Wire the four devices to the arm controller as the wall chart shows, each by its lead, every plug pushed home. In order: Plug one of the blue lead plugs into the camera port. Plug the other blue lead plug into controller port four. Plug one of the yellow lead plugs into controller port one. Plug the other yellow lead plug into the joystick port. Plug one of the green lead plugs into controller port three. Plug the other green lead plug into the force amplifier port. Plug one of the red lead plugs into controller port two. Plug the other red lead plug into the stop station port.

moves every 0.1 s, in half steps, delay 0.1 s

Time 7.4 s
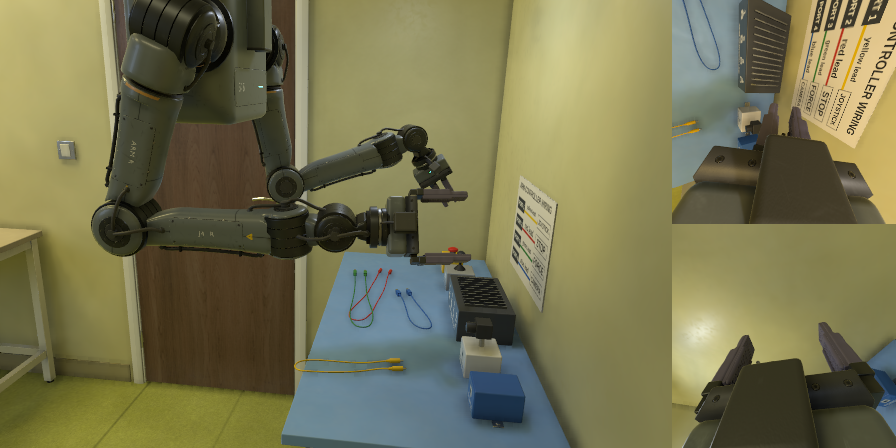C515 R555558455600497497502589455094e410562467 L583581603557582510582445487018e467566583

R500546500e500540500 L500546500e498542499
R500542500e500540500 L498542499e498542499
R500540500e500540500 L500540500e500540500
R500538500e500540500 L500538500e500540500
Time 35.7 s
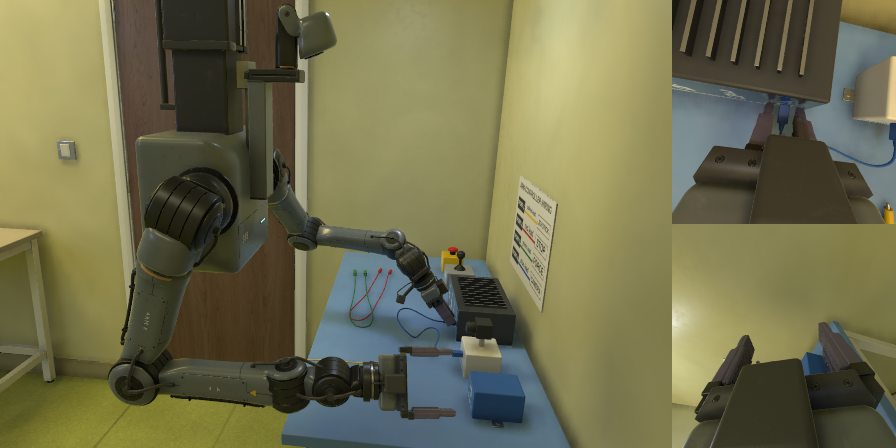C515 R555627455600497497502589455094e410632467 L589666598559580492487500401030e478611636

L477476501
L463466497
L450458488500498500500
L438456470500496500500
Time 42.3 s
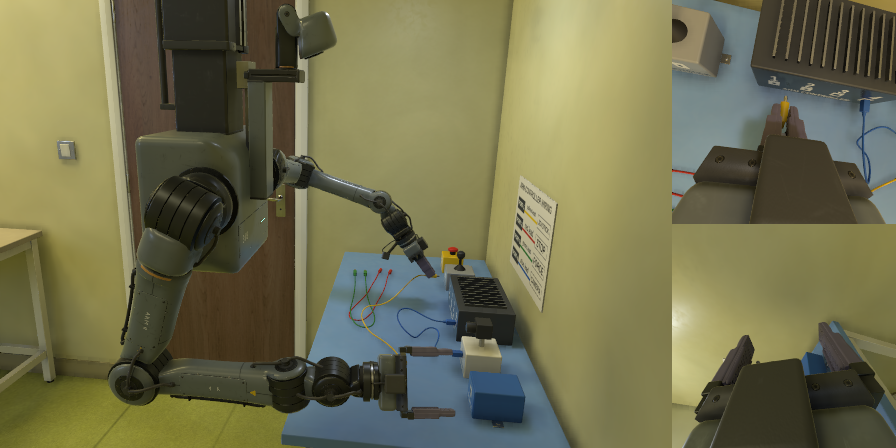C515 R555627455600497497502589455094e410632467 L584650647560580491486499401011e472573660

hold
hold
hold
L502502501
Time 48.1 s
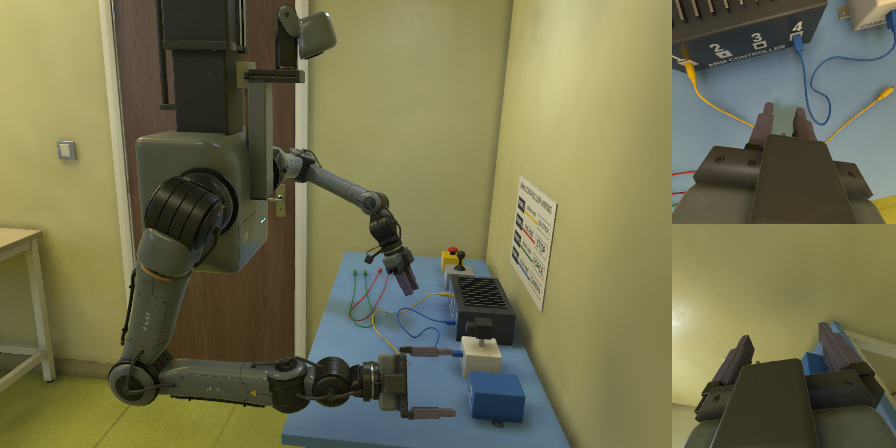C515 R555627455600497497502589455094e410632467 L559651610540589479443506418030e471565662

L450498407503532507500
L451498406503532507500
L452498404501532506500
L451500406501532506500
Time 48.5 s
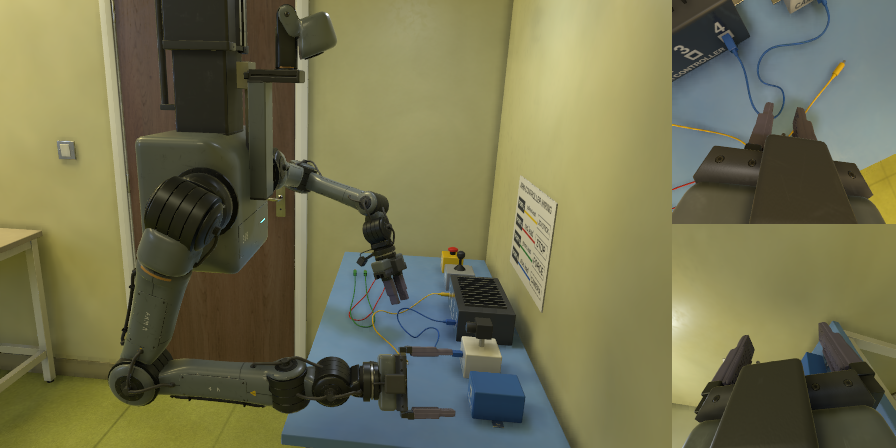C515 R555627455600497497502589455094e410632467 L546650587529591471423505437030e474576659

L451502406501534506500
L454502405498532506500
L460502414499528504500e543538466
L467502428499524504500e544514475
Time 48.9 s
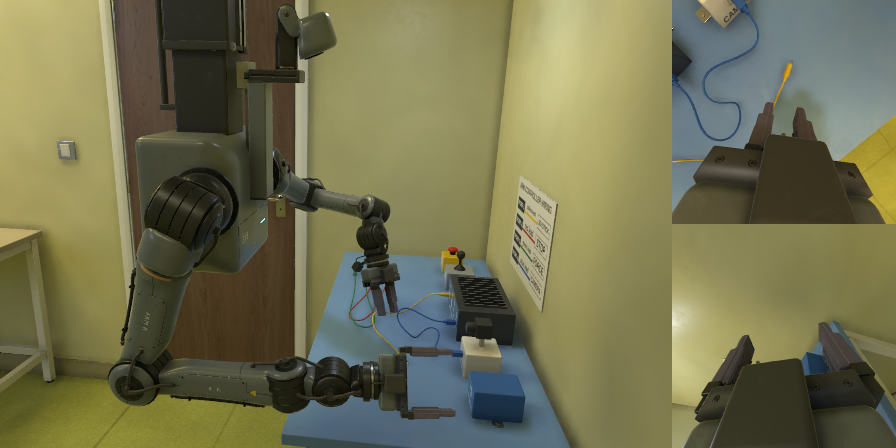C515 R555627455600497497502589455094e410632467 L535650567518592466410502457030e481588651

L476502450498518503500e536502483
L482502463499512502500e527500489
L489500480500508500500
hold
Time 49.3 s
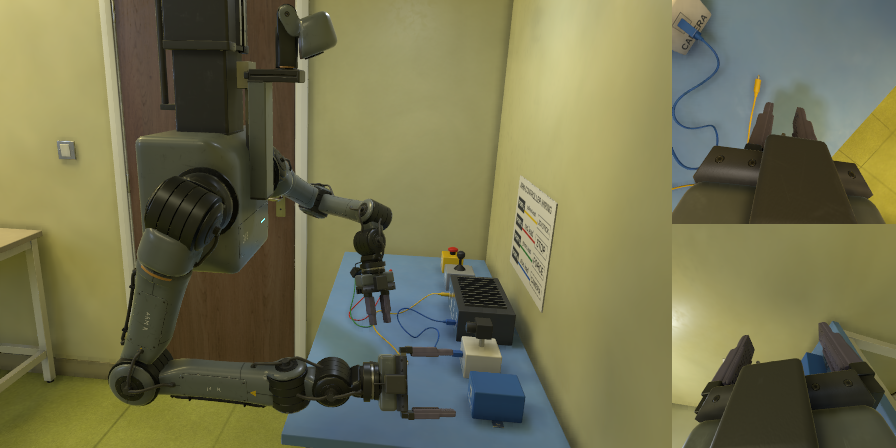C515 R555627455600497497502589455094e410632467 L531651559514592464406501466030e487589648

L499500502499500502500
hold
hold
B501500500
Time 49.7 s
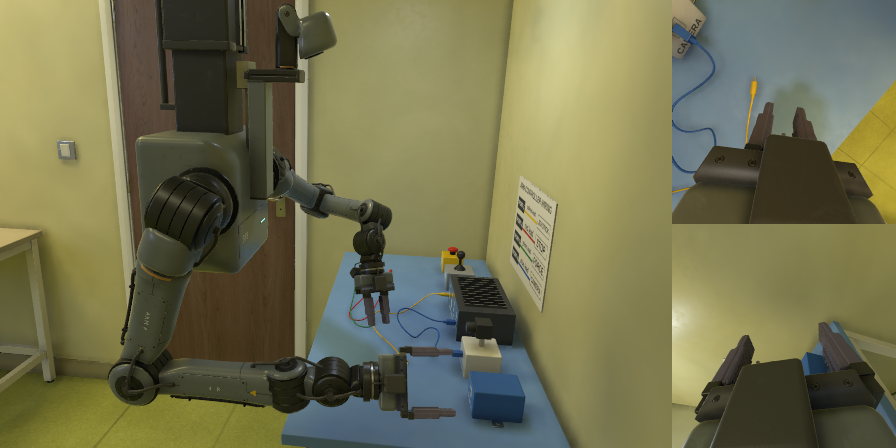C515 R555627455600497497502589455094e410632467 L531651559513592463406500466030e487589649

B510501500
B525503499
L510498500 B537505499
B539505499
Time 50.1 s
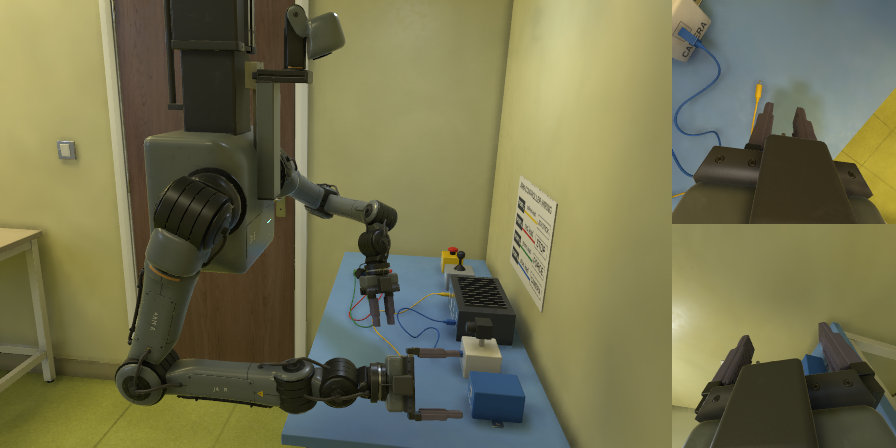C515 R567627455600496497502589455094e419632467 L544651559513592463406500466030e497589648

B531504499
B515502500
hold
hold
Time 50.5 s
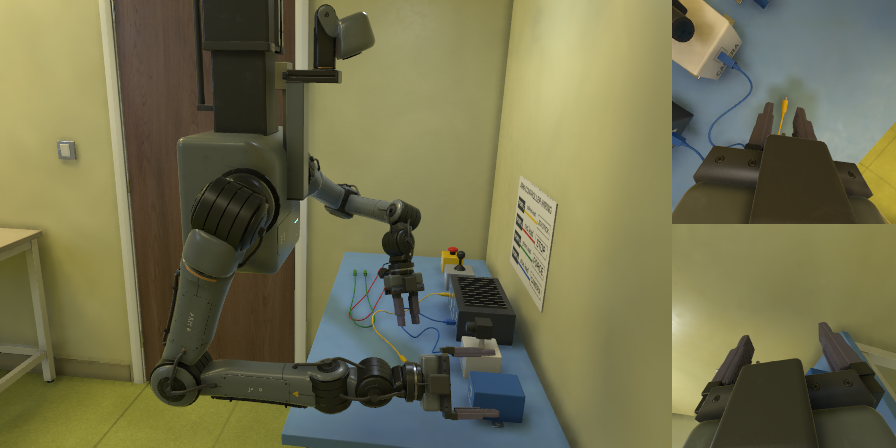C515 R573627455600497497502589455094e428632467 L550651559513592463406500467030e506589648

hold
hold
hold
hold
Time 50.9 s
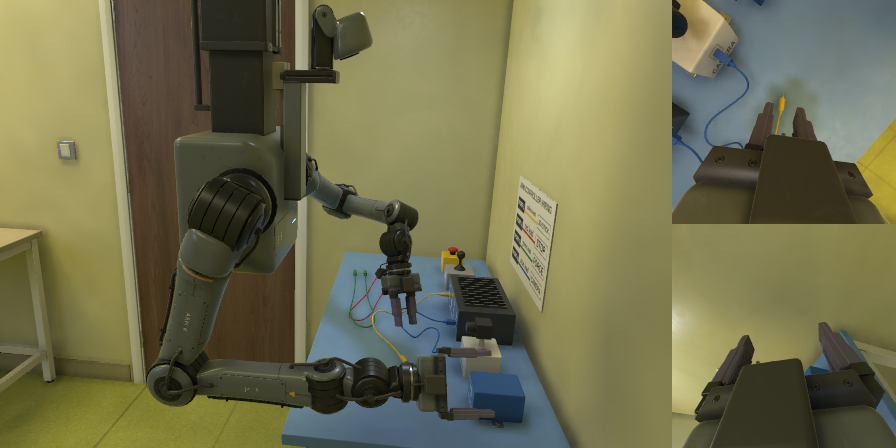C515 R572627455600497497502589455094e427632467 L549651559513592463406500466030e505589648

L497522501
L500546500
L498568499
L498580499
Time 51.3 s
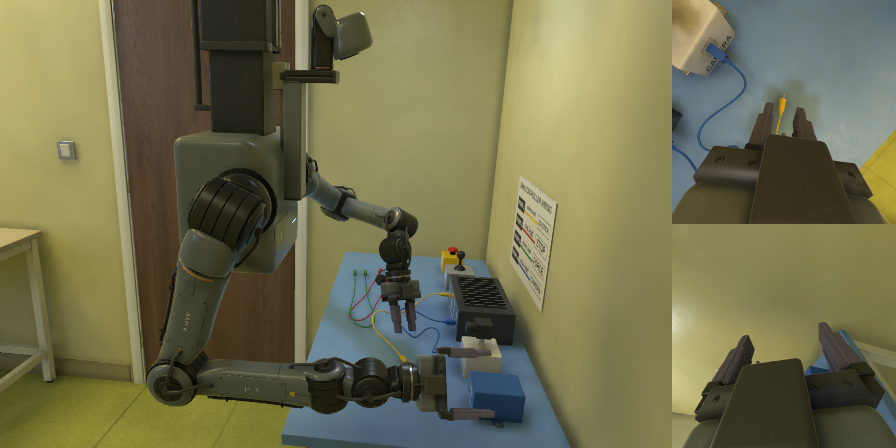C515 R572627455600497497502589455094e427632467 L549662559513592463406500467030e503592648

L498576499
L500562500
L499546502
L499534502
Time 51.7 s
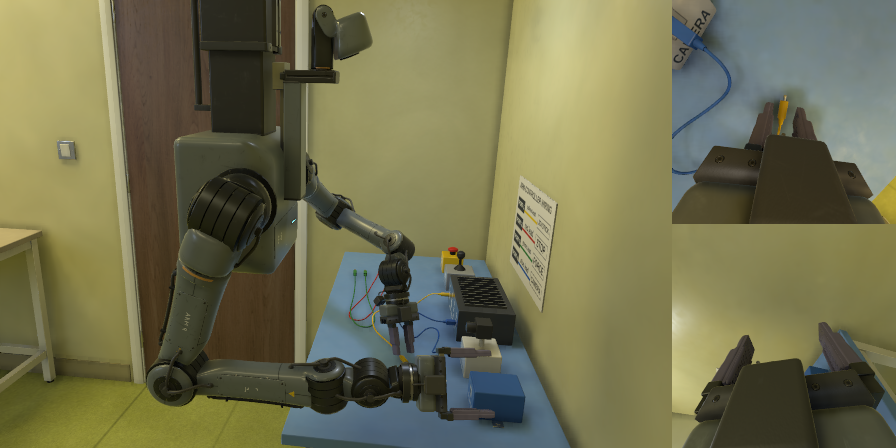C515 R572627455600497497502589455094e427632467 L549674559513592463406500467030e500597646

L500518500
hold
hold
L500500500500500500470
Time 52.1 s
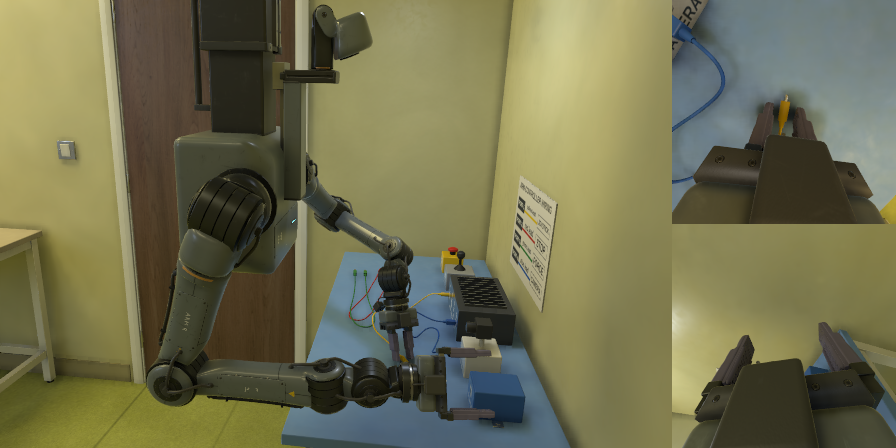C515 R572627455600497497502589455094e427632467 L549676559513592463406500466030e499598645

hold
hold
hold
hold
hold
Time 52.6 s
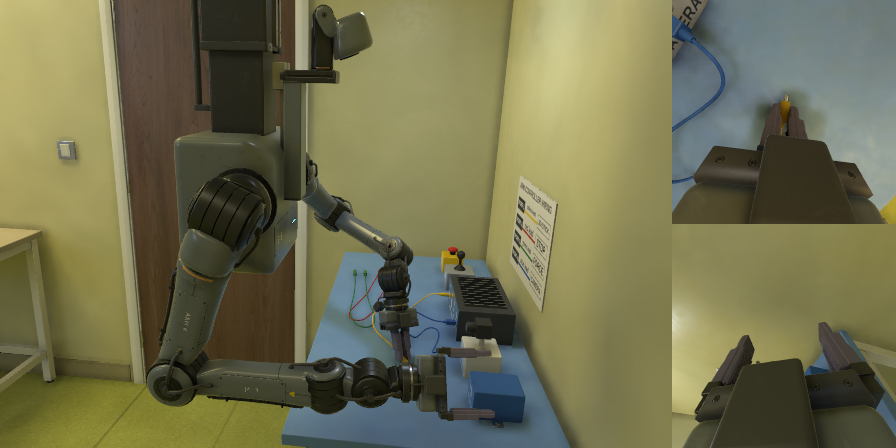C515 R572627455600497497502589455094e427632467 L549676559513592463406500466012e499598645

L500498500
L500484500
L502468504
L506454516506496499500
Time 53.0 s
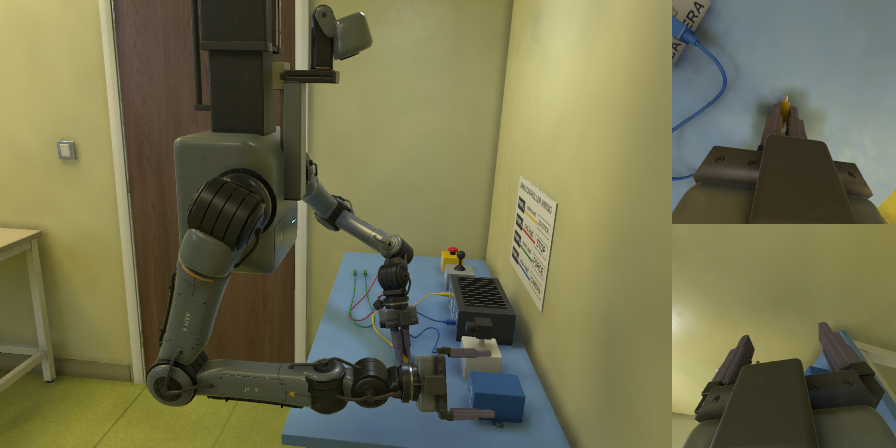C515 R572627455600497497502589455094e427632467 L549673559513592463406500466011e500596646

L507444532509492497500
L514442558516484494500
L520446584521478490500
L525456597524476490500
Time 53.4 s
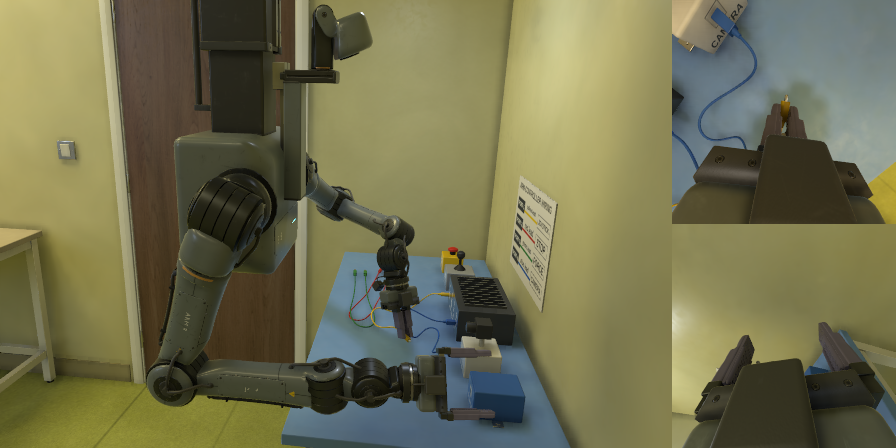C515 R572627455600497497502589455094e427632466 L552660571522595476410509457011e500587651

L525466602524476490500
L525472602522474489500
L524476606521474488500
L524480606519474486500
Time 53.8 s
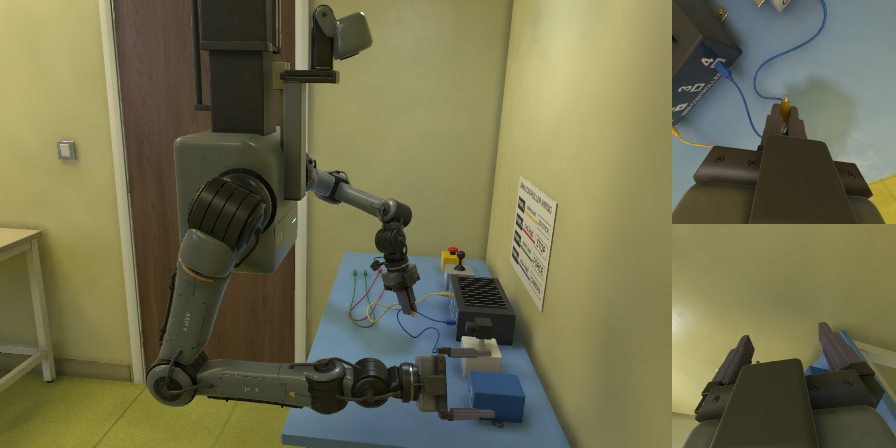C515 R572627455600497497502589455094e427632466 L558653597534594499423527442011e496575658

L526482607516476487500
L527484606514476487500
L525486605514476487500
L523488604511478488500
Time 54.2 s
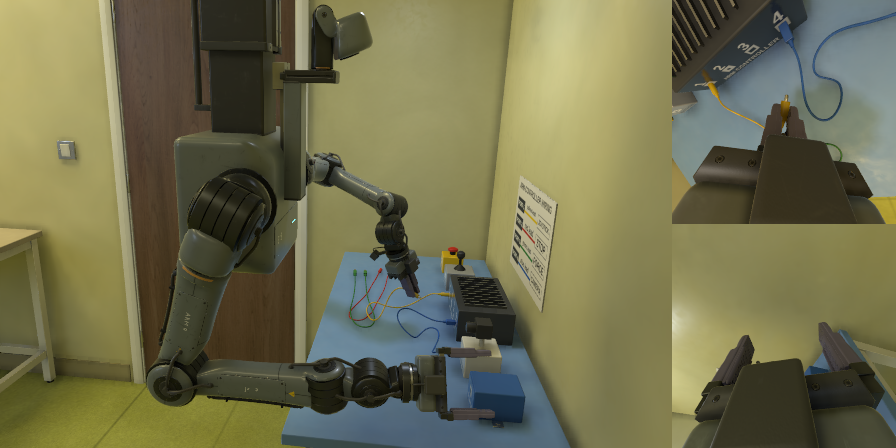C515 R572627455600497497502589455094e427632466 L564650617540590514436539433011e491562662

L525490605511478488500
L525490605508478488500
L525490605505480489500
L523492604505480489500
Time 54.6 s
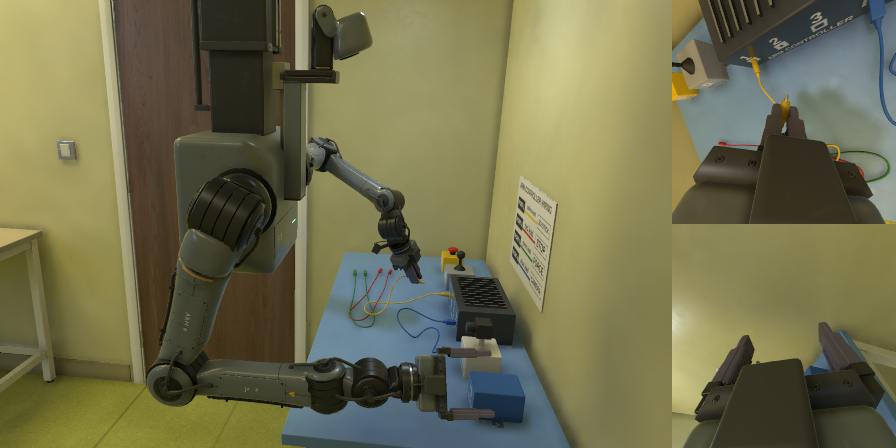C515 R572627455600497497502589455094e427632466 L570648643545585527453548426011e487550663

L525496602502480489500
L526498600500482490500
L525498602498484492500
L526498603498484492500
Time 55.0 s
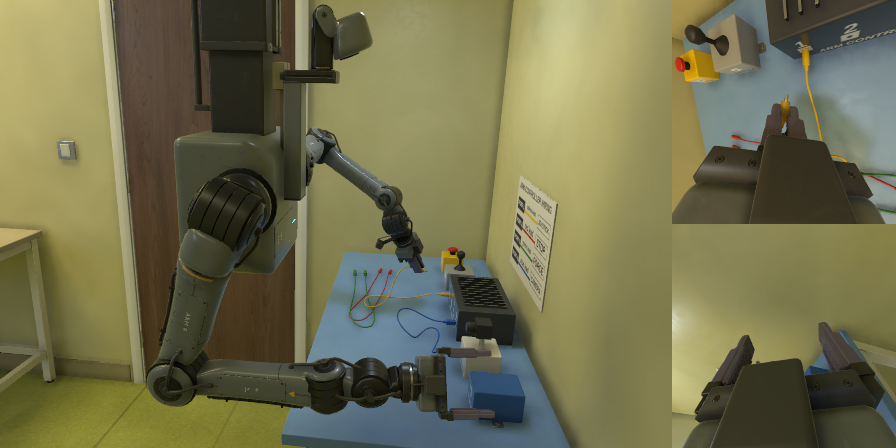C515 R572627455600497497502589455094e427632467 L575648662546582533466551421011e486546664

L527500601497482493500
L527504599495484494500
L528506597493484495500
L530510598493486495500
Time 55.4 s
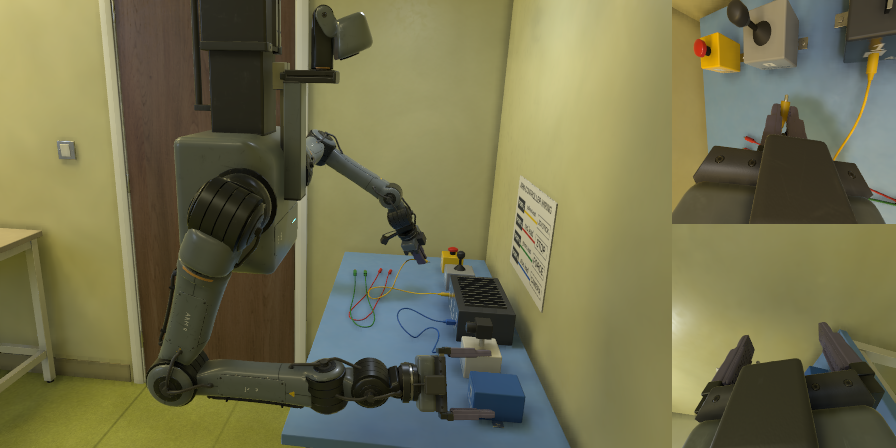C515 R572627455600497497502589455094e427632467 L582648685546582535478549415011e487550664

L533512593491486496500
L533518579492488497500
L531522560494490498500
L527526535496494499500
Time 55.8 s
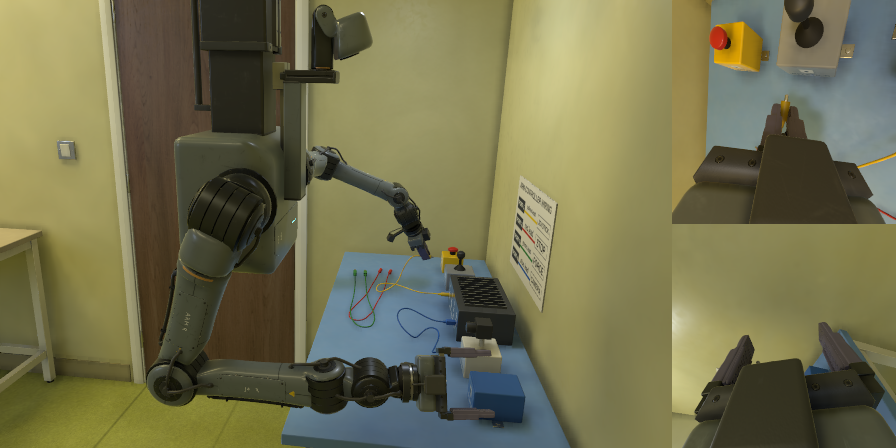C515 R572627455600497497502589455094e427632467 L589652702544583534487544411011e492564662

L521524515
L514514505500500500500
hold
hold
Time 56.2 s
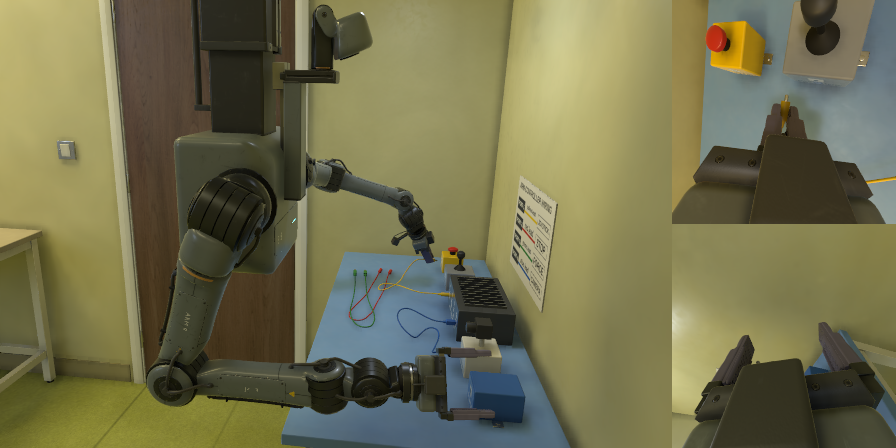C515 R572627455600497497502589455094e427632467 L592655704544583534488543410011e495570659

hold
L501510491498500499500
L503522485
L504532481
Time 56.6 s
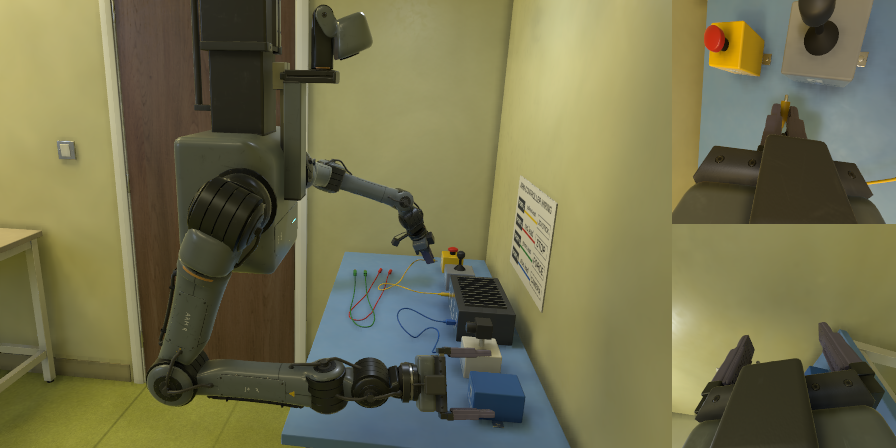C515 R572627455600497497502589455094e427632467 L592658702544583533488542410011e495571659

L504536476
L506534477
L509530480
L513522485
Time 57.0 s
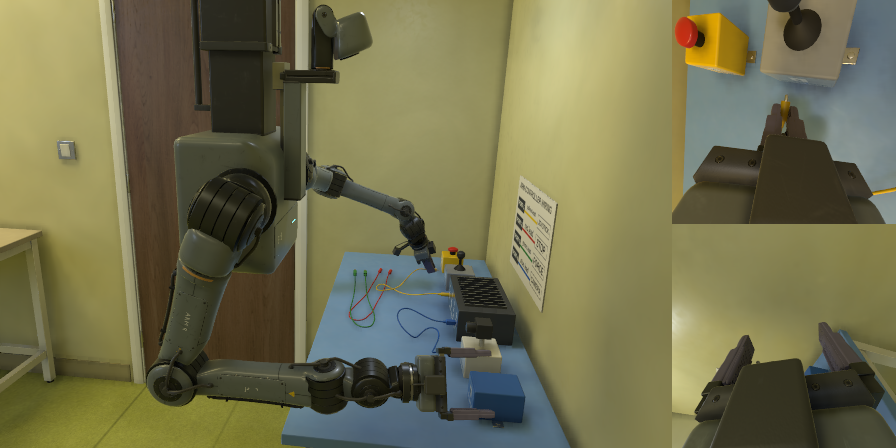C515 R572627455600497497502589455094e427632467 L594665698544583533488542410011e497576657

L514514490
L513508495
L515504496
L517500497
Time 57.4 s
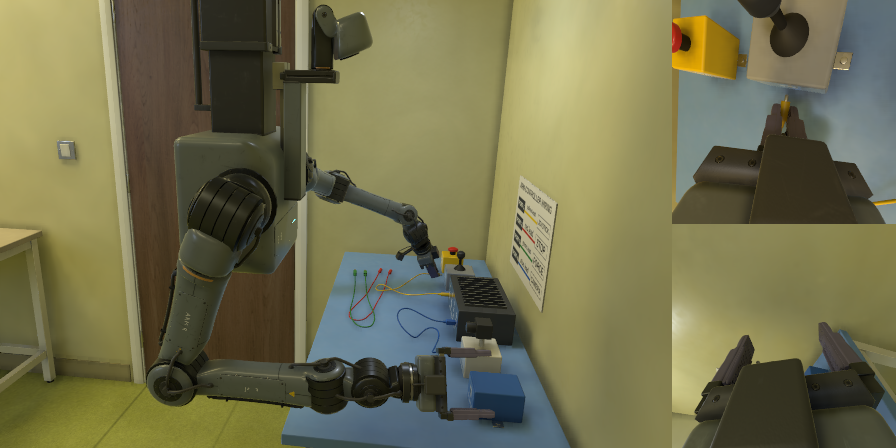C515 R572627455600497497502589455094e427632467 L597667696544583533488542410011e499579655

L516498499
L514500497
L515500496499500497500
L520498492499502494500
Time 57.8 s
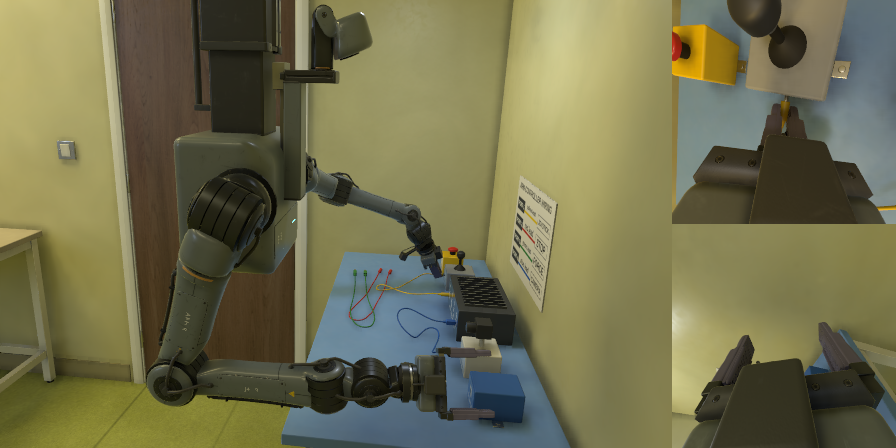C515 R572627455600497497502589455094e427632467 L599667696544583533488542410011e502580654

L528496488497502493500
L535494485497504491500
L539492483
L533492484
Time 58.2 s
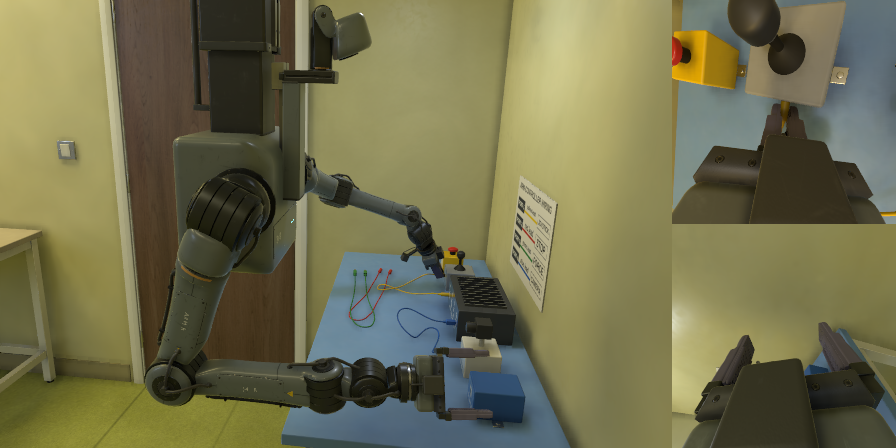C515 R571627455600497497501589455094e427632467 L601667696545583533489542410011e503581653

hold
hold
L528494488497504493500
L516496491498502496500
L504498498500500500500
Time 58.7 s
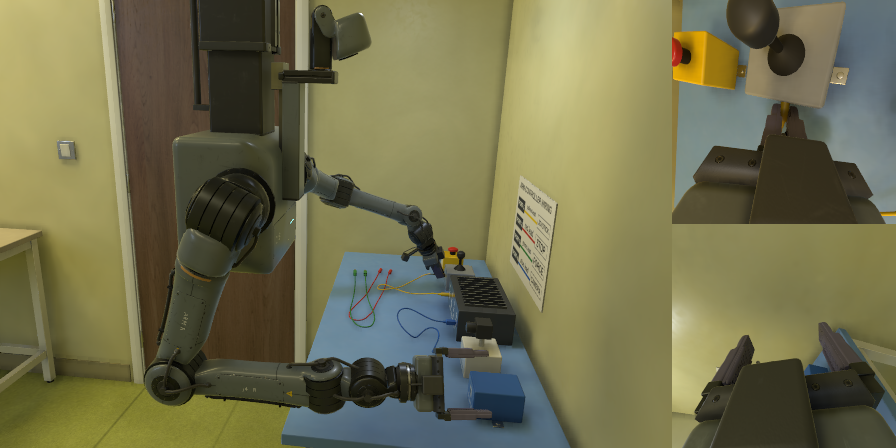C515 R571627455600497497501589455094e427632467 L601667696545583533489542410011e503581653

L500500500499500502500
L497502501499500502500
L497502501
hold
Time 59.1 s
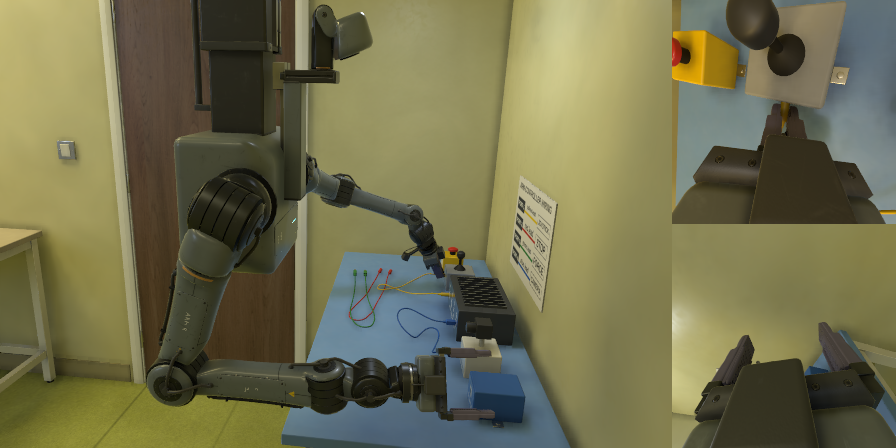C515 R572627455600497497502589455094e427632467 L601667696544583533488542410011e503581653

hold
L500500500
L501500498500500500519
L501500498
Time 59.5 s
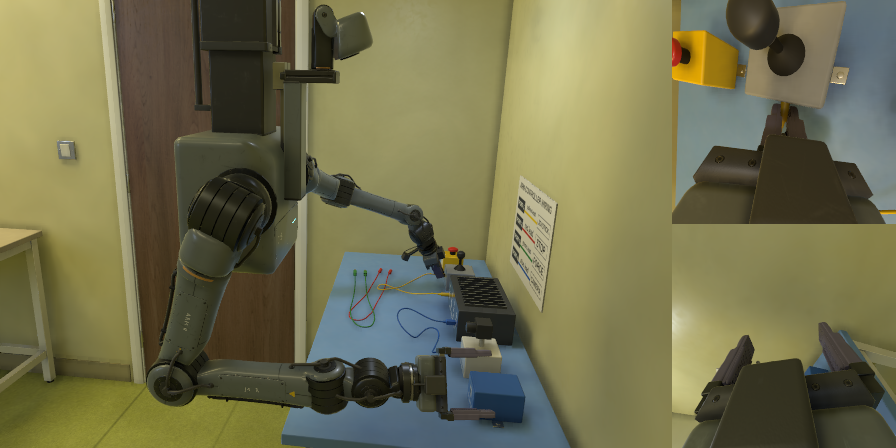C515 R572627455600497497502589455094e427632467 L601667696544583533488542410011e503581653

L501500498
hold
hold
hold
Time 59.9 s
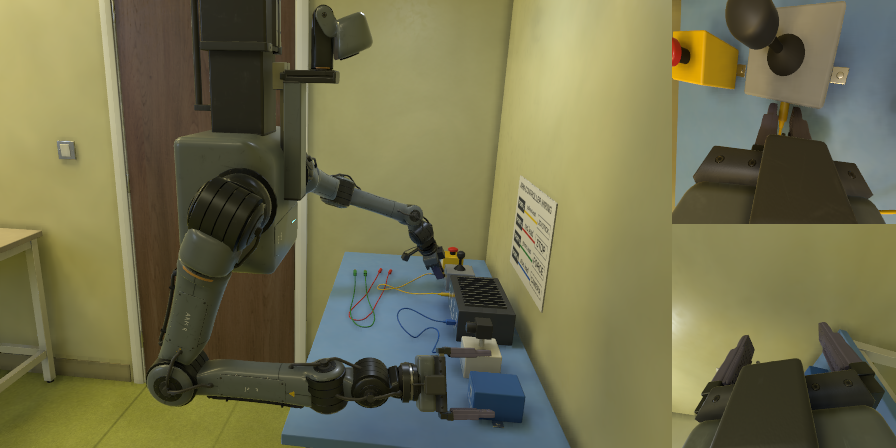C515 R572627455600497497502589455094e427632467 L601667696544583533488542410030e503581653

L500498500
L492488497e490482510
L481476492498498499500
L470462491498492499500
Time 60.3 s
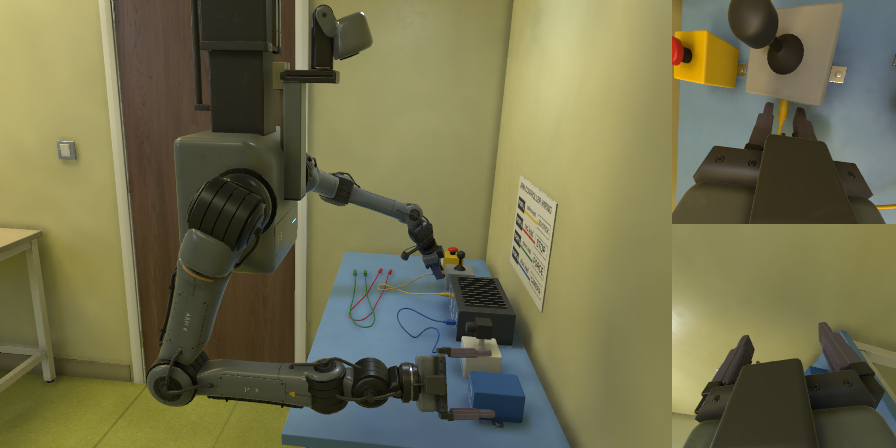C515 R572627455600497497502589455094e427632467 L599664695544583533489542410030e500578655

L458456490496486499487
L445454496491472496500
L435458506489458495500
L435466516488450492500
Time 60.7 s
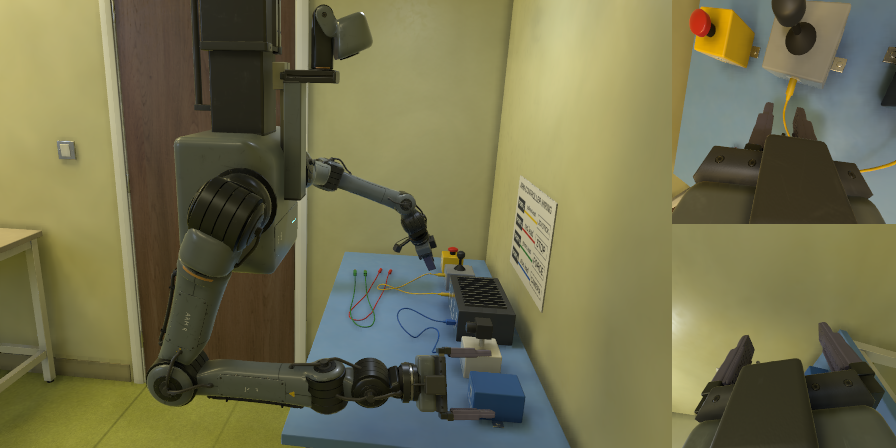C515 R572627455600497497502589455094e427632466 L586654695538584539514536408017e492565661

L443476519490448490500
L448484523490448490500
L451490525490450490500
L453492526492450490500
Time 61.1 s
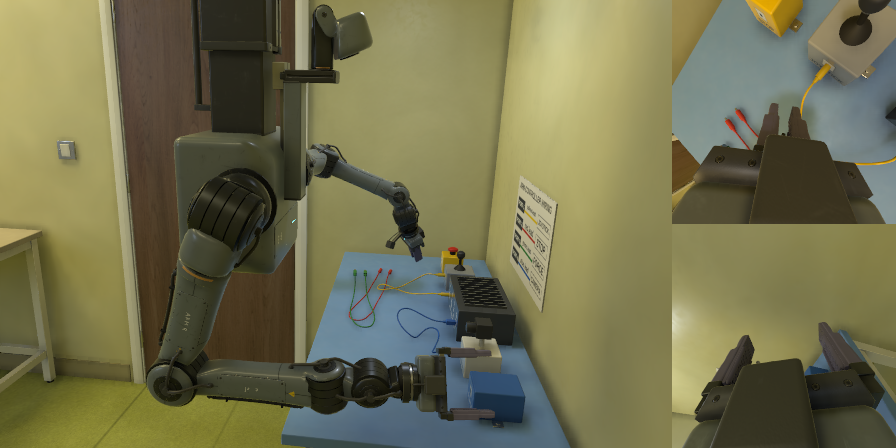C515 R572627455600497497502589455094e427632466 L576651699530584544547528416017e489557663

L454494524494448488500
L457494527496448485500
L457496527497450486500
L456498528499450487500
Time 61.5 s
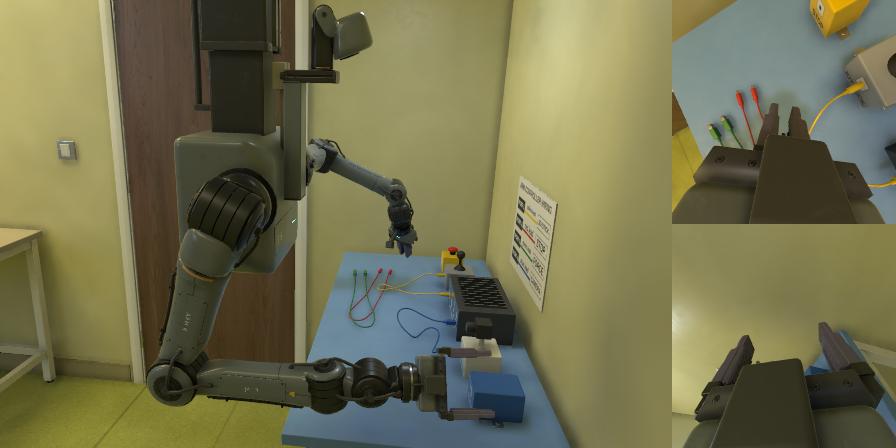C515 R572627455600497497502589455094e427632467 L565649706518584552580518443017e488554663

L458500529500450486500
L459500528501450484500
L462500527501450484500
L466502525503456485500
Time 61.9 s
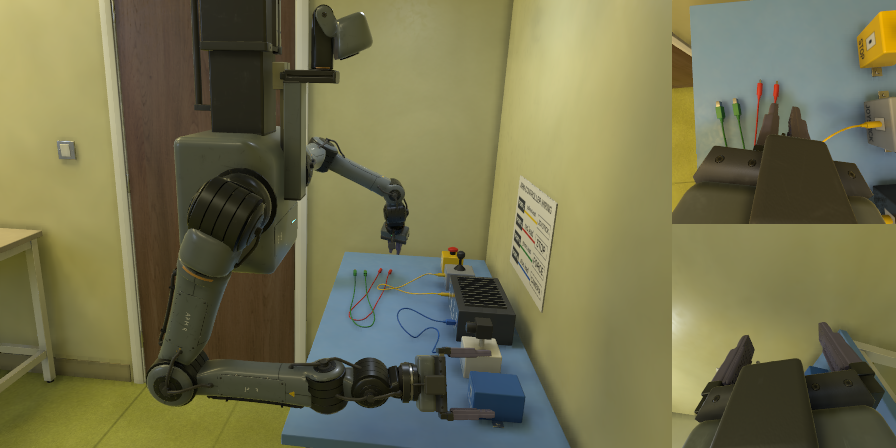C515 R572627455600497497502589455094e427632467 L557649711509582557596508473017e488554663

L472502520505464486500
L480502515502474489500
L485502511502480494500
L493500507
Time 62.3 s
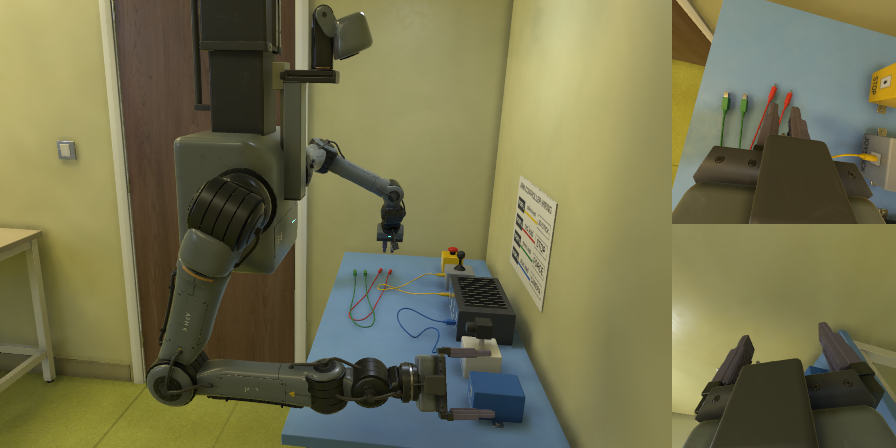C515 R572627455600497497502589455094e427632467 L552650715502580560600501495017e488555663

L499500502501498498500
hold
hold
B499500500
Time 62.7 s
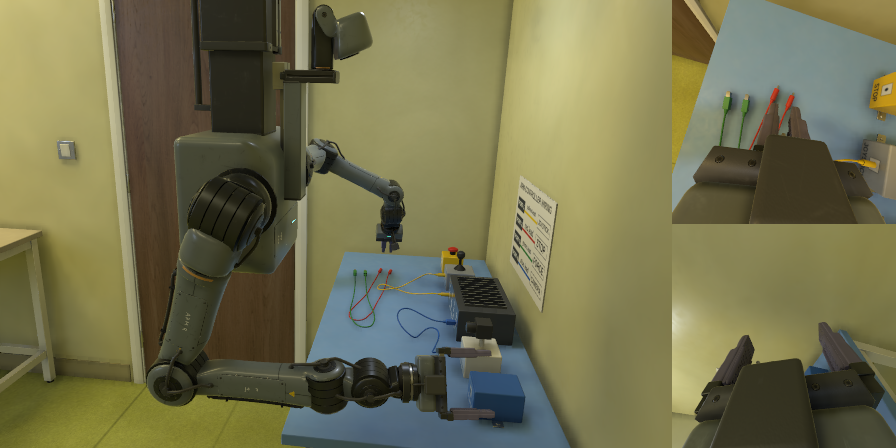C515 R572627455600497497502589455094e427632467 L552650715502580560600500496017e488555663

B490500500
B475500500
B463500500
B458500500
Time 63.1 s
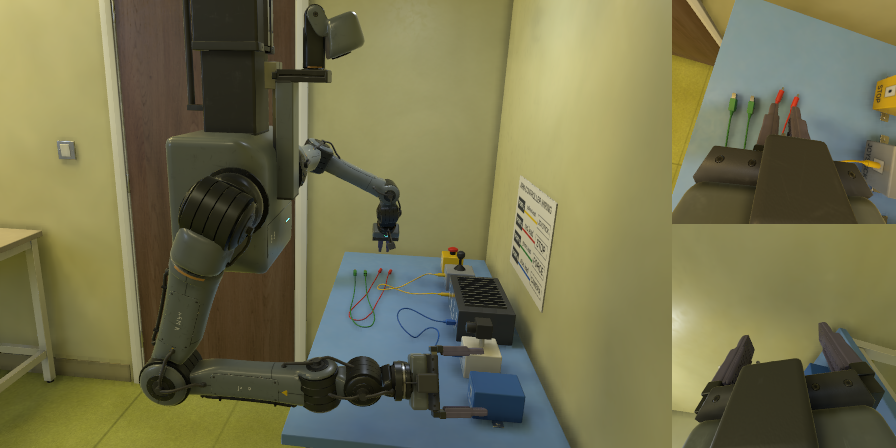C515 R560627456600497497502589455094e418632468 L540650717502580560600500496017e479555664

B464500500
B479500500
hold
hold
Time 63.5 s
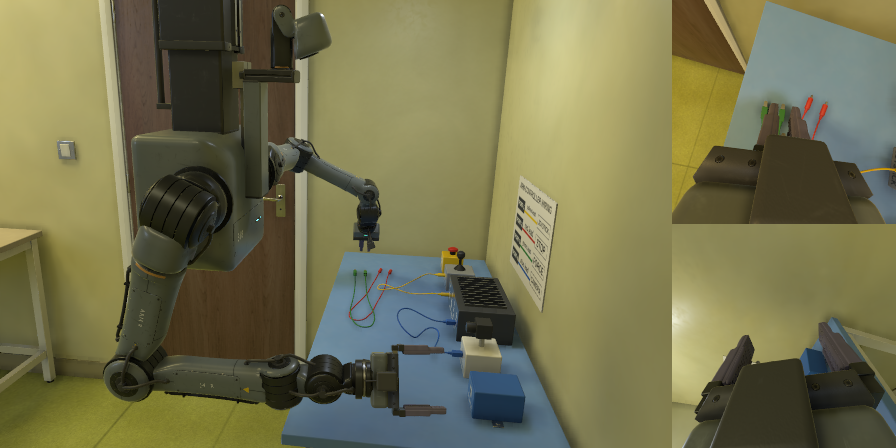C515 R552627458600497497501589455094e408632469 L532650718502580560600500496017e468555666

hold
hold
hold
hold
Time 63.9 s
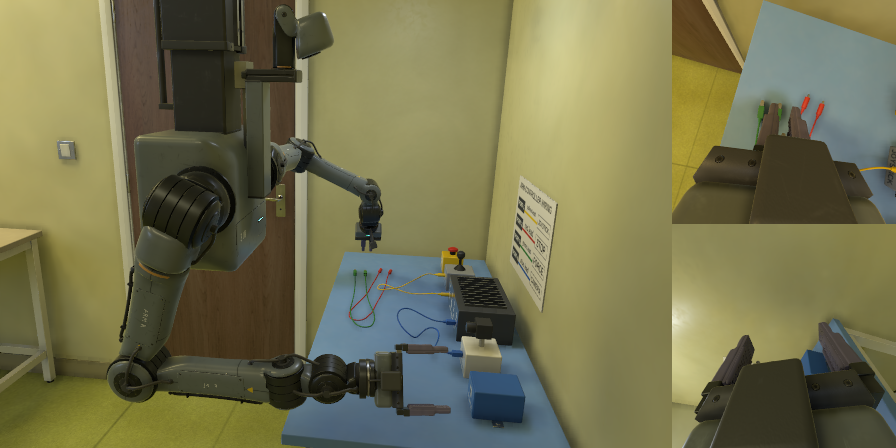C515 R553627457600497497502589455094e408632469 L533650718502580560600500496017e469555666

hold
L502508501502500511500
L502520504503500524500
L505536503502498536500
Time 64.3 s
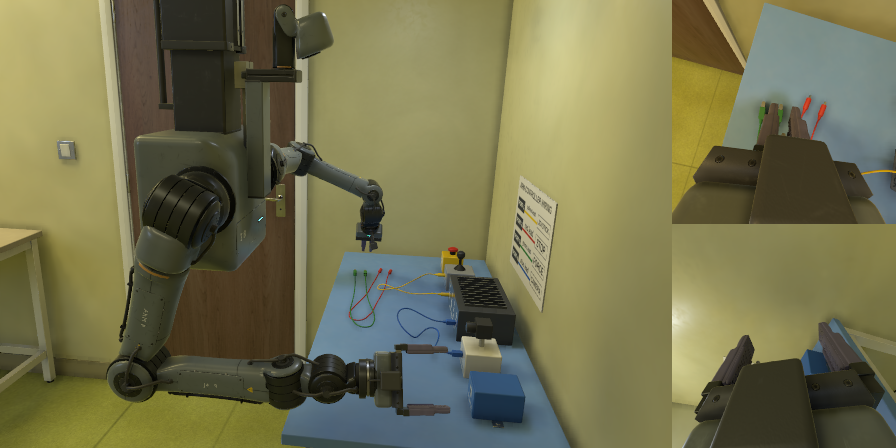C515 R553627458600497497502589455094e408632469 L533652719496579561600508496017e471562665

L508548503500498542500
L508564498499500540500
L507572497501500534500
L504566498501500523500
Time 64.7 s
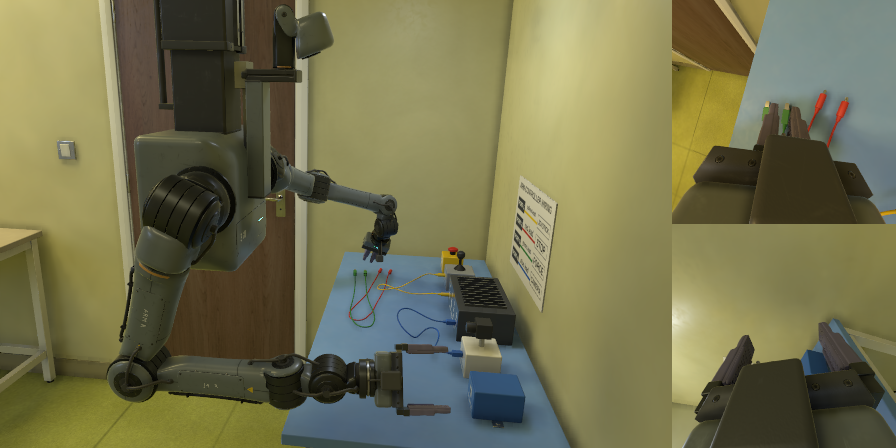C515 R553627457600497497502589455094e408632469 L535667719471574561592538497017e489582653

L501552498
L499536502502500504500
L498524503502500501500
L496512502
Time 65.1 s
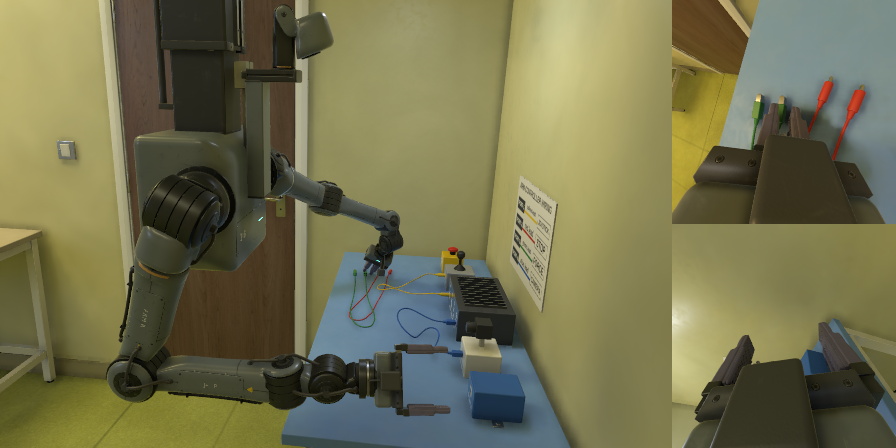C515 R553627457600497497502589455094e408632469 L535673719469573561591541498018e494587647

L492510502
L484510501499500497500
L482512502499500494500
L480512501501500488500
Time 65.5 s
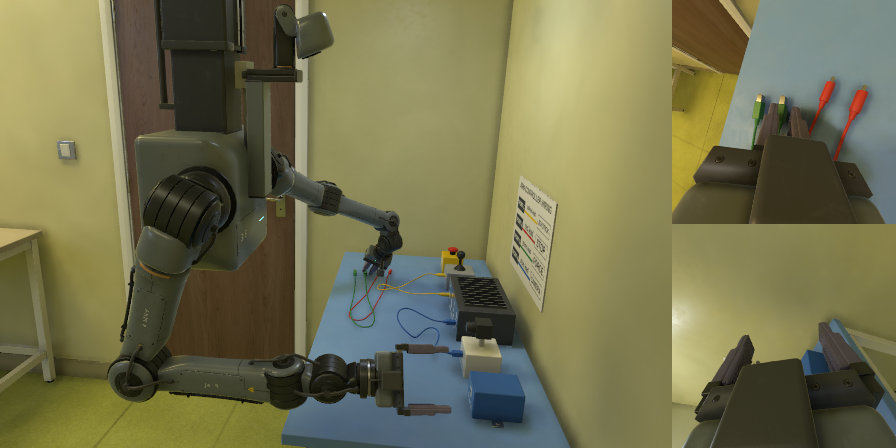C515 R553627458600497497502589455094e408632469 L533673719470573561592540498018e492587649

L484512499499502484495
hold
L496504499499500494500
L496502499500500483500
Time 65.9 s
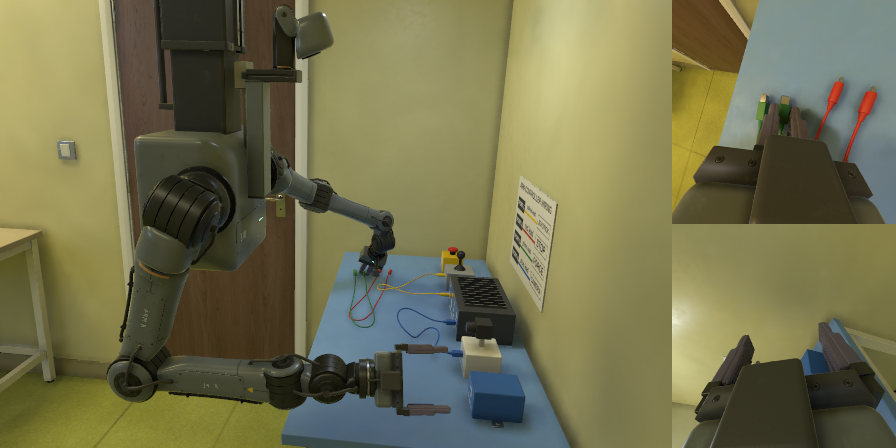C515 R553627458600497497502589455094e408632469 L531674719476575561594533497017e485586653

L493502500500500468500
L491502499500500461500
L495504497499500463500
L497508493498500472500
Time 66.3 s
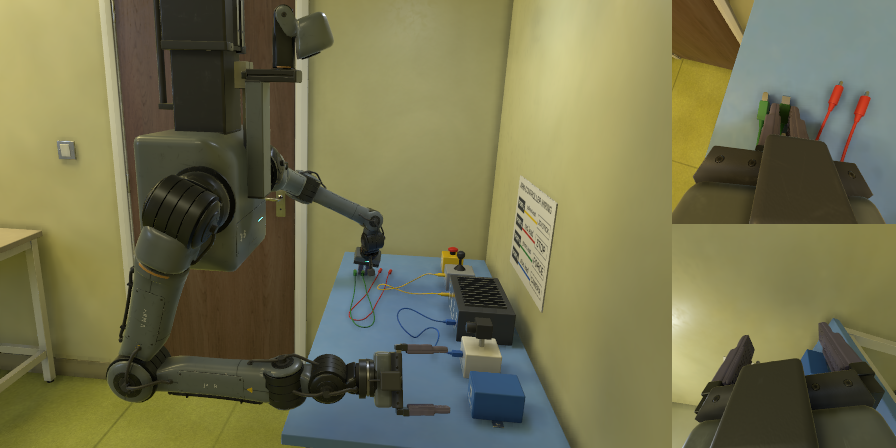C515 R553627458600497497502589455094e408632469 L530675719495579561600508497015e472577661

L500512493497500483493
L500510493497500493493
L500510493498500499493
hold
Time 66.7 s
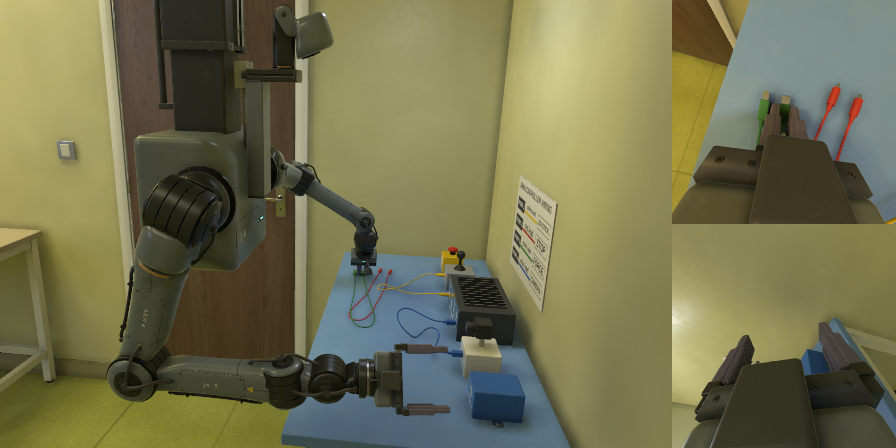C515 R553627458600497497502589455094e408632469 L530675719501579561600500497014e470574663

hold
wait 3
L501496491498502499500
L502480489497504498500
L507458486497508501500
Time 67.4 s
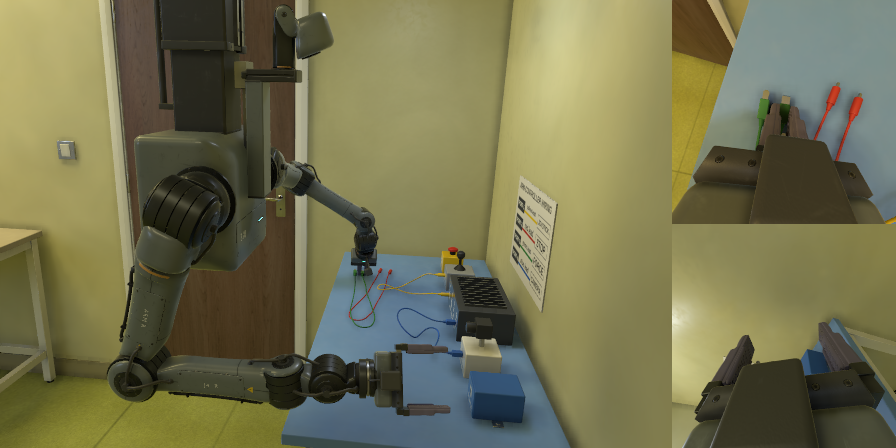C515 R553627457600497497502589455094e408632469 L530674717502580560600500496014e469571664

L515444474496514502500
L528442452493526503500
L537450428492538504500
L543462416491544506500
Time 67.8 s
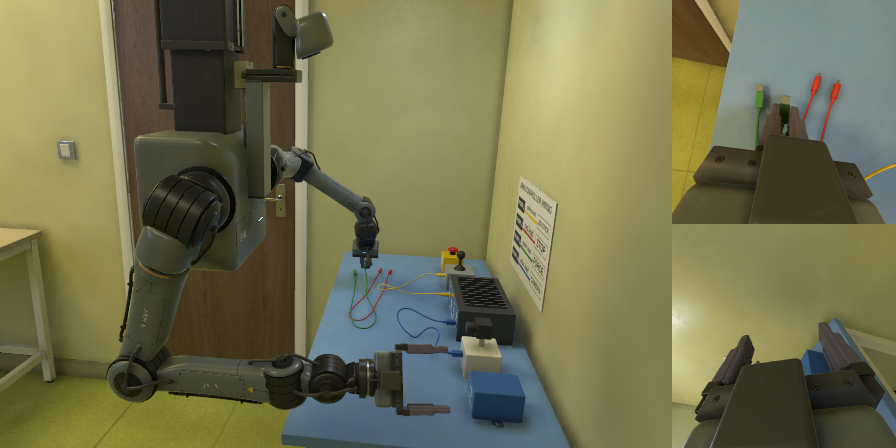C515 R553627458600497497502589455094e408632469 L534662709511582556598501481014e469556666

L546470412491548506500
L550474410493550503500
L550478410493550503500
L551484409494550501500
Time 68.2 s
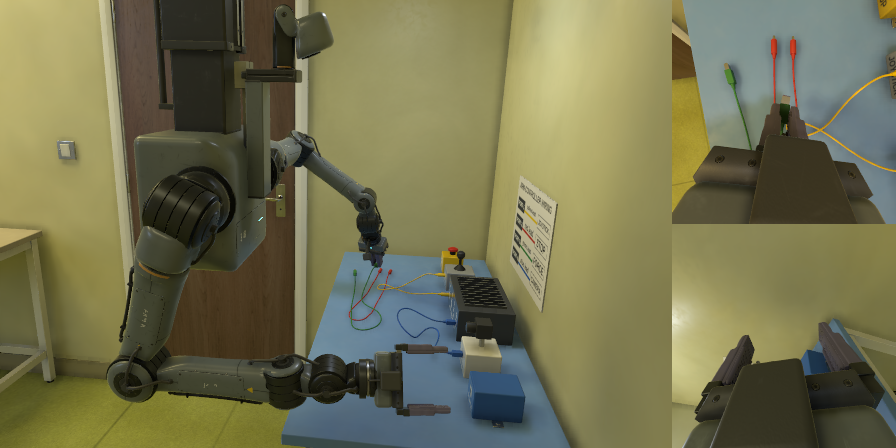C515 R553627457600497497502589455094e408632469 L544656689526585545585502447014e469547666

L552486407496552499500
L551488409497552501500
L551488409498552499500
L552492407498550496500
